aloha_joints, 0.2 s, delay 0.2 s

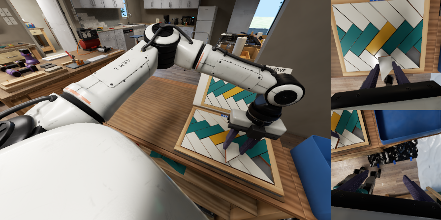R joints -14 127 33 119 -52 85 -137, 345 -293 252, 0 0 -100, 0 -100 0, 128. L joints 106 14 -110 86 108 -77 92, 473 37 95, -1 1 -100, 43 -90 -1, 47. Torso joints 397. Base. Head 46 42. Camera 128 60 493, 52 53 -67, 72 -70 0
[1.855, 0.243, -1.915, 1.501, 1.884, -1.338, 1.612, 0.37, -0.246, 2.208, 0.575, 2.078, -0.912, 1.482, -2.399, 1.00, 0.397, 0.000, 0.000, 0.000, 0.800, 0.733]

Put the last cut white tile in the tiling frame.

[1.754, -0.122, -1.950, 0.968, 1.955, -1.354, 2.010, 0.29, -0.247, 2.208, 0.575, 2.079, -0.912, 1.481, -2.398, 1.00, 0.398, 0.000, 0.000, 0.000, 0.799, 0.733]
